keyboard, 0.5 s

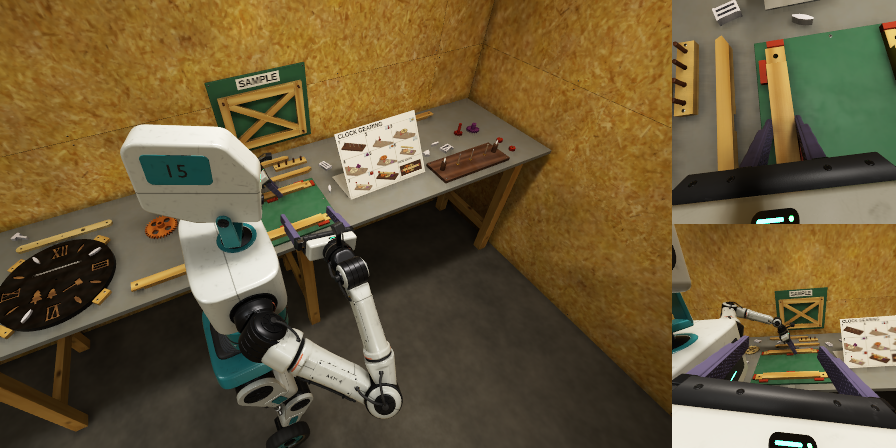R -99 676 669, -46 16 87, 88 21 43, 128. L -298 1035 1181, 39 90 19, 44 0 -90, 39. Base. Camera 1063, -2 73 68, 100 3 0

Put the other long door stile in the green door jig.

L> z15
